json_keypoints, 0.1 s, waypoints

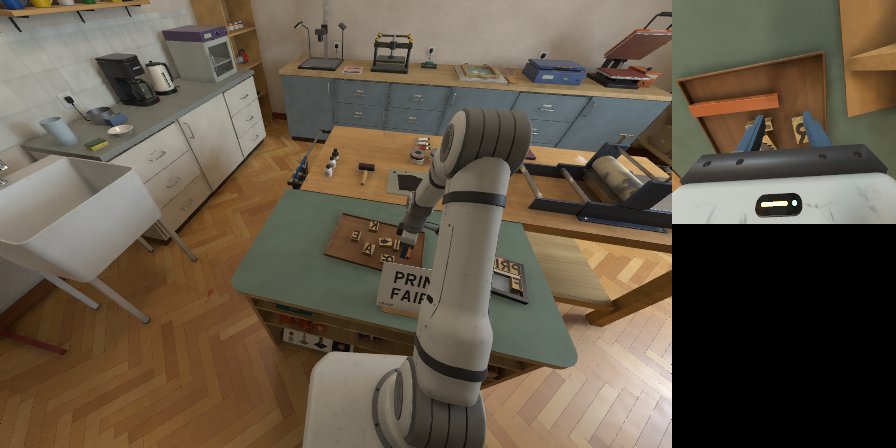R 549 -73 73, 0 -1 -100, -94 35 0, 54. Base. Camera 4 155 769, 69 4 -73, 6 -100 0
{"arm": {"points": [548.6, -72.1, 192.8, 583.5, -86.0, 72.9, 514.1, -60.0, 72.6]}, "base": [0.0, 0.0, 0.000]}

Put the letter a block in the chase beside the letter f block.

{"arm": {"points": [557.3, -38.5, 191.1, 592.1, -51.5, 71.2, 522.9, -24.9, 71.1]}, "base": [0.5, 0.0, 0.000]}
